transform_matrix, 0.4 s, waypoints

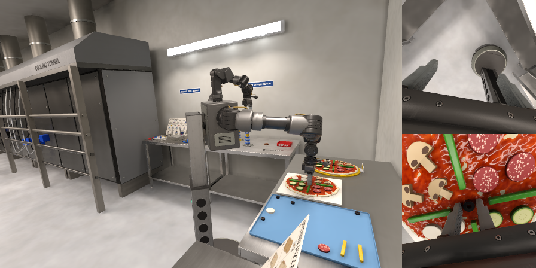R 547 -200 37, 0 0 -100, -64 -77 0, 27. L 378 415 411, 0 0 -100, 0 -100 0, 110. Base. Camera -178 -1303 624, 8 98 -20, 99 -10 -8
right matrix: 0.769 -0.639 -0.004 0.547 -0.639 -0.769 -0.002 -0.200 -0.002 0.004 -1.000 0.037; gripper: 0.027
left matrix: 1.000 0.000 0.000 0.378 0.000 -1.000 0.000 0.415 0.000 0.000 -1.000 0.411; gripper: 0.110
base: 0.000 0.000 0.000

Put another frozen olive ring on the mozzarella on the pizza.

right matrix: 0.764 -0.645 0.003 0.547 -0.645 -0.764 0.000 -0.200 0.002 -0.002 -1.000 0.051; gripper: 0.034
left matrix: 1.000 0.000 0.000 0.379 0.000 -1.000 0.000 0.414 0.000 0.000 -1.000 0.411
base: 0.000 0.000 -0.001
